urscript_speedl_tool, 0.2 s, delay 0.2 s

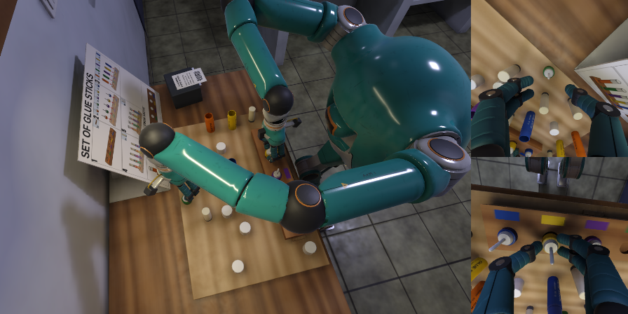R 99 719 424, 1 100 -1, 38 -1 -92, 22, tips 0 -19 145, 12 19 146, -12 20 146. L -162 667 280, -1 100 0, -79 0 61, 49, tips 0 34 146, 12 -33 147, -12 -32 147. Base. Camera 780, -1 87 49, 100 1 0

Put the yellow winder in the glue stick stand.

speedl(in_tool([-0.001, 0.005, 0.012, 0.00, 0.00, 0.00]), a=5) # right
rq_move(241) # right
set_thumb([0.000, 0.000, 0.000]) # right
set_index([0.000, 0.000, 0.000]) # right
set_middle([0.000, 0.000, 0.000]) # right
speedl(in_tool([0.000, 0.000, 0.000, 0.00, 0.00, 0.00]), a=5) # left
rq_move(156) # left
set_thumb([0.000, 0.000, 0.000]) # left
set_index([0.000, 0.000, 0.000]) # left
set_middle([0.000, 0.000, 0.000]) # left
set_base([0.000, 0.000, 0.00])
